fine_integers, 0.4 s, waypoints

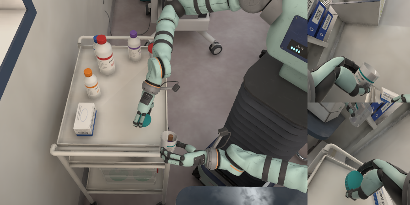R 486 -313 871, 13 -2 -99, 95 29 12, 50, tips 13 6 105, 17 68 105, 3 69 105. L 539 -143 970, 17 -96 -24, -93 -7 -37, 38, tips 12 -11 104, 17 -61 105, 3 -61 105. Camera 820 82 1711, -40 -41 -82, -72 70 0
48611,-31290,87120,18008,24224,927,5027,1331,600,10453,1749,6838,10499,295,6936,10526,53897,-14342,96980,13092,-16382,14334,3762,1196,-1104,10438,1662,-6141,10502,338,-6110,10516

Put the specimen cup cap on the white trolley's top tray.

48183,-33760,81234,22769,21597,111,3530,1483,4094,9660,1696,4697,10108,424,5790,10315,53945,-14325,96941,13090,-16370,14337,2275,1519,-4323,9525,1677,-4008,9814,332,-5036,10182
